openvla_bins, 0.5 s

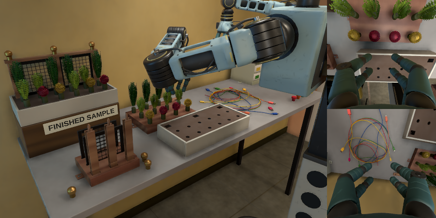R 309 -312 1294, 0 91 41, -69 30 -66, 39, tips 19 -28 131, 19 27 131, -19 27 131, -19 -27 131. L 52 -84 1072, 0 92 40, 79 -24 56, 40, tips 19 29 131, 19 -28 131, -19 -28 131, -19 28 131. Base. Camera 552, 0 -91 -41

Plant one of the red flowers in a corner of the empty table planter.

128 128 128 128 128 128 90 128 128 128 128 128 128 128 128 128 128 128 128 133 162 181 127 132 129 94 128 128 128 128 128 128 128 128 128 128 128 128 128 128 128
